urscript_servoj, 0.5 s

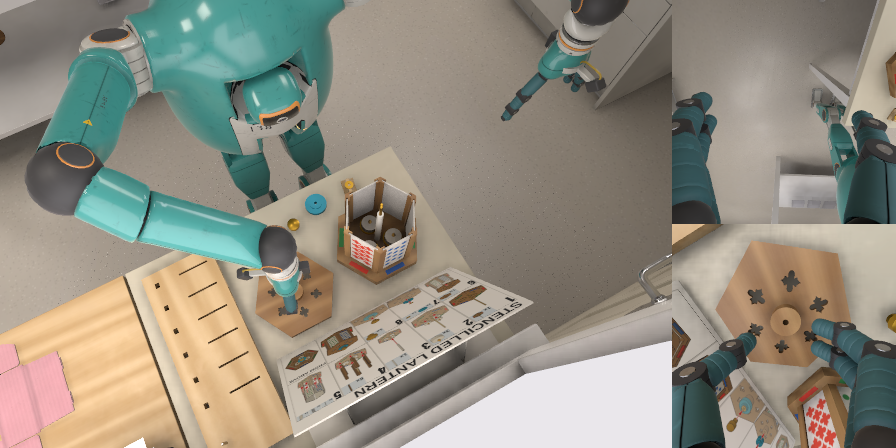R joints 123 49 -122 101 -64 54 78, 466 -140 930, 0 0 -100, -94 35 0, 52, tips 0 -35 146, 12 34 146, -12 34 146. L joints 92 96 -65 97 -73 101 -65, 416 433 1107, 0 0 -100, 0 -100 0, 126, tips 0 75 145, 12 -74 147, -12 -74 147. Torso joints 475. Base. Camera 733 -149 1885, -33 15 -93, 47 88 -3
servoj([2.1439, 0.8622, -2.1320, 1.7551, -1.1147, 0.9356, 1.3696]) # right
rq_move(150) # right
set_thumb([0.000, -0.035, 0.146]) # right
set_index([0.012, 0.034, 0.146]) # right
set_middle([-0.012, 0.034, 0.146]) # right
servoj([1.6083, 1.6779, -1.1354, 1.6972, -1.2789, 1.7637, -1.1348]) # left
rq_move(0) # left
set_thumb([0.000, 0.075, 0.145]) # left
set_index([0.012, -0.074, 0.147]) # left
set_middle([-0.012, -0.074, 0.147]) # left
set_torso([0.475])
set_base([0.000, 0.000, 0.0000])

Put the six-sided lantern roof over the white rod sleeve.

servoj([2.1170, 0.8461, -2.1406, 1.7495, -1.1380, 0.9081, 1.3827]) # right
rq_move(159) # right
set_thumb([0.000, -0.031, 0.145]) # right
set_index([0.012, 0.031, 0.146]) # right
set_middle([-0.012, 0.031, 0.146]) # right
set_base([0.000, 0.000, -0.0001])
